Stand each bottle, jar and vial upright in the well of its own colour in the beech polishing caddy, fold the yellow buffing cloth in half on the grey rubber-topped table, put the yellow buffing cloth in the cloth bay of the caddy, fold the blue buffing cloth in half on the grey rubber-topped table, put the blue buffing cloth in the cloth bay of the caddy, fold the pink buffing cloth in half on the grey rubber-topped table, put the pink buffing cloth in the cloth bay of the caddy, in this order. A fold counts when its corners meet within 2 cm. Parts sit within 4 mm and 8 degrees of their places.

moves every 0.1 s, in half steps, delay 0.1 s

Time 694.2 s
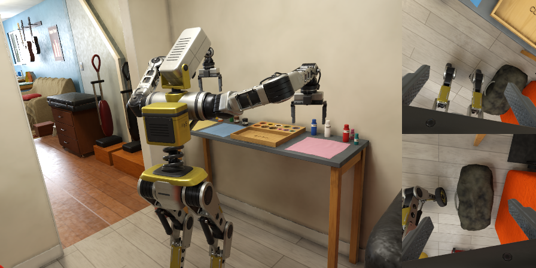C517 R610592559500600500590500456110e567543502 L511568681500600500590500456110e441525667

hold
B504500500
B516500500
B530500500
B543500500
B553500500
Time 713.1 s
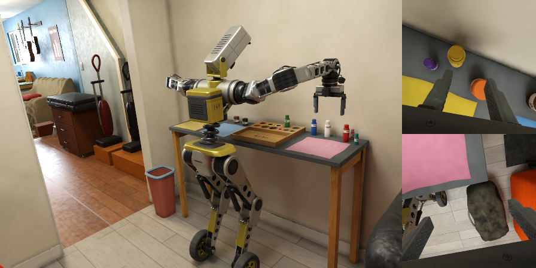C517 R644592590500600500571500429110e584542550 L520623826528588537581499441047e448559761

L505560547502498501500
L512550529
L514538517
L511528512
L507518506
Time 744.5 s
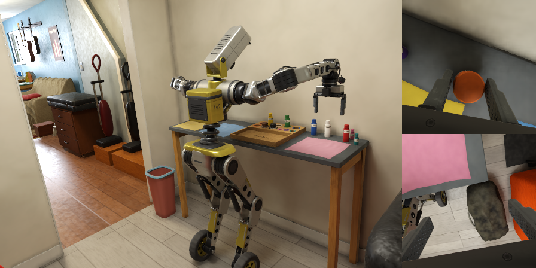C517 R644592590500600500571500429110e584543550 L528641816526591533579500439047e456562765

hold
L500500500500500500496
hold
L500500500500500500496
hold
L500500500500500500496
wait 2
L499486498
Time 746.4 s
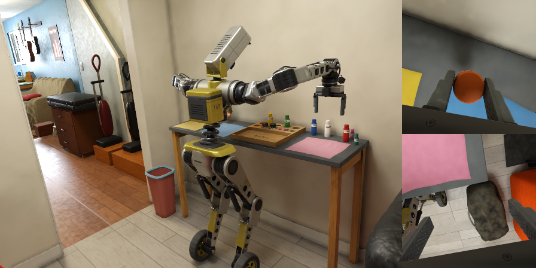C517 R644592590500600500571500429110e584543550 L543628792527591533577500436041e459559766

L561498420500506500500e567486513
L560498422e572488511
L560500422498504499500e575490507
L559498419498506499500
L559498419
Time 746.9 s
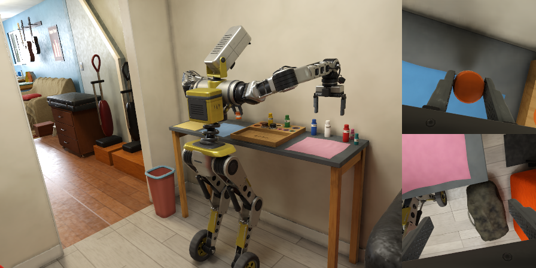C517 R644592590500600500571500429110e584543550 L560627770528591532575500433041e478555769

L561498420500504500500
L560498422500506500500
L560498422
L558500423500504500500
L549504433500504500500e577498472
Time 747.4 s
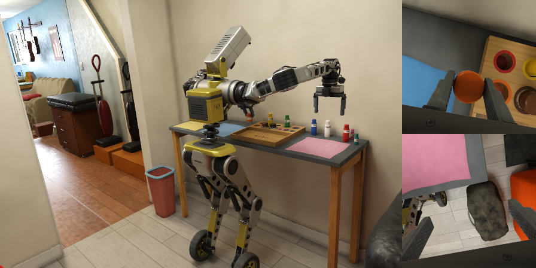C517 R644592590500600500571500429110e584542550 L577627748529591530572500430041e502555767

L538510449
L522518473
L507520492
L500514500
L500504500500502500500
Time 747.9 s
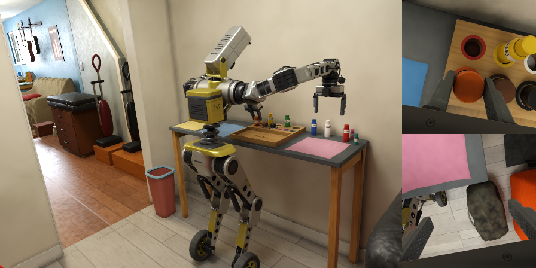C517 R644592590500600500571500429110e584543550 L585631736529591530571500429041e515557762

hold
hold
L500502500
L500506500
L500508500
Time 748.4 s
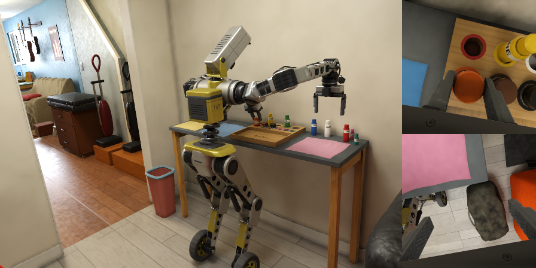C517 R644592590500600500571500429110e584543550 L585632736530591530570500429041e515557762

L500508500
L500510500
L500512500
L500514500
L500514500
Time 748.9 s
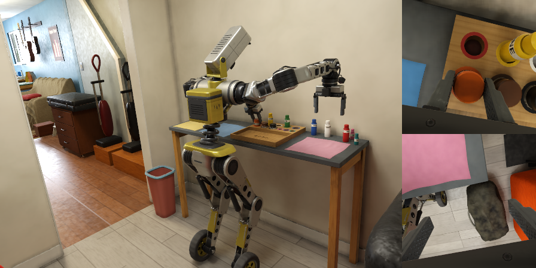C517 R644592590500600500571500429110e584543550 L585635736530591530570500429041e516559762

L500514500
L500514500
L500512500
L500506500
L500502500
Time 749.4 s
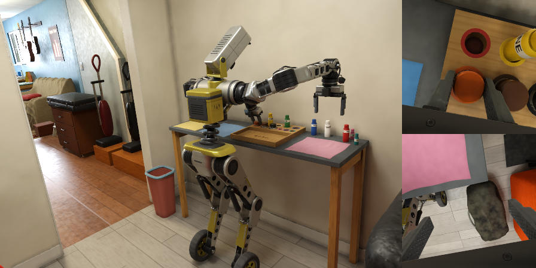C517 R644592590500600500571500429110e584543550 L585638736530591530570500429041e517561762

hold
hold
L500500500500500500510
L500500500500500500508
hold
hold
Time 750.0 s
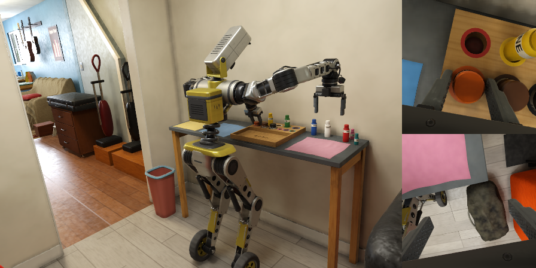C517 R644592590500600500571500429110e584543550 L585638736530591530570500429049e517561762

hold
L496490499
L495478496
L492462491
L489454488
L492460491
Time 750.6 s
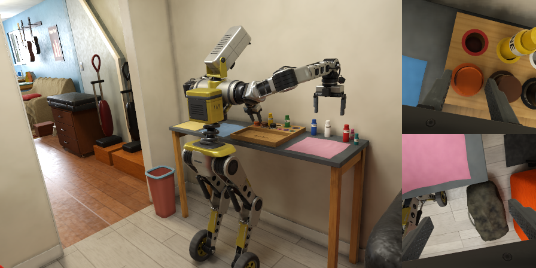C517 R644592590500600500571500429110e584543550 L584632735530591530570500429049e516559762

L493474494
L497486497
hold
hold
hold
L491500510500498500500
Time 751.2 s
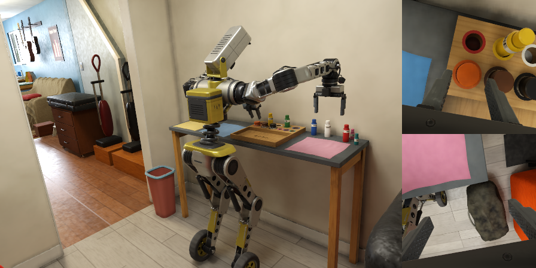C517 R644592590500600500571500429110e584543550 L583627734530591530570500429049e514555762

L481500522
L465498540500496500500
L451498554500494500497
L442496564500494500500
L436496571500494500500
